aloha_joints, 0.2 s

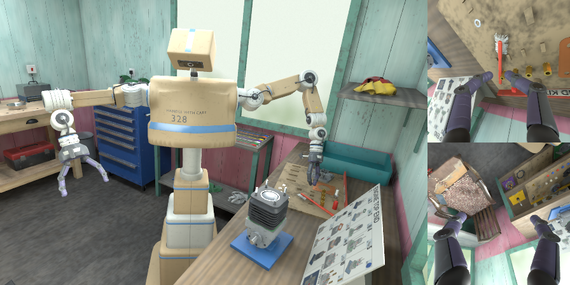R joints 73 73 -61 108 -77 5 16, 404 -371 1046, 30 33 -89, -35 91 22, 120, tips 0 -68 146, 0 68 147. L joints 30 117 -90 112 -4 12 36, 196 578 943, 43 -12 -89, -50 79 -35, 20, tips 0 19 146, 0 -18 146. Torso joints 580. Base. Camera 1181 -10 1519, -93 9 -36, 8 100 6
[0.515, 2.045, -1.569, 1.951, -0.062, 0.217, 0.636, 0.16, 0.000, 0.019, 0.146, 0.000, -0.018, 0.146, 1.272, 1.273, -1.061, 1.883, -1.346, 0.092, 0.282, 0.95, 0.000, -0.068, 0.146, 0.000, 0.068, 0.147, 0.580, 0.000, 0.000, 0.000]

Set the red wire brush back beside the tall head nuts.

[0.515, 2.045, -1.571, 1.951, -0.061, 0.216, 0.636, 0.16, 0.000, 0.019, 0.147, 0.000, -0.018, 0.147, 1.273, 1.271, -1.061, 1.881, -1.348, 0.091, 0.281, 0.95, 0.000, -0.068, 0.146, 0.000, 0.067, 0.147, 0.580, -0.009, 0.010, -0.061]
